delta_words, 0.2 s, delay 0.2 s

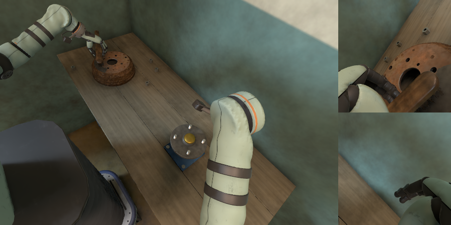R 207 408 230, 0 100 0, 79 0 62, 81, tips 13 -10 103, 18 89 104, 3 90 105. L -290 534 695, 1 100 -1, -95 1 -32, 23, tips 10 -21 104, 16 -57 105, 4 -58 105. Base. Camera 632, 8 82 57, 100 -10 0

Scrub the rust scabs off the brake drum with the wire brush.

R left 1 away 2 tipaway 0t500500500 L right 11 down 5 near 39 tipaway 0 close 15t508462481i501526489m500514495 B500500500
